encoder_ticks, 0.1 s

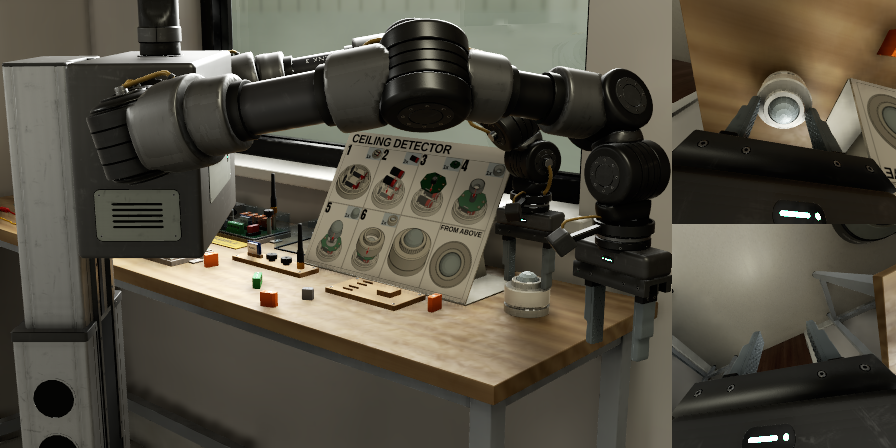R joints 106 22 -126 56 -72 29 91, 661 -340 127, 0 0 -100, -54 84 0, 60. L joints 104 5 -134 66 -54 29 -158, 641 156 61, 0 0 -100, -73 68 0, 64. Torso joints 734. Base. Camera 352 -1422 526, -3 97 -23, 100 3 -1
3251,2302,612,2685,1223,2374,3078,60,3232,2107,522,2802,1428,2381,252,64,734,0,0,2048

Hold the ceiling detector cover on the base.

3250,2301,611,2683,1224,2374,3078,60,3228,2109,533,2796,1417,2377,289,64,734,0,0,2048
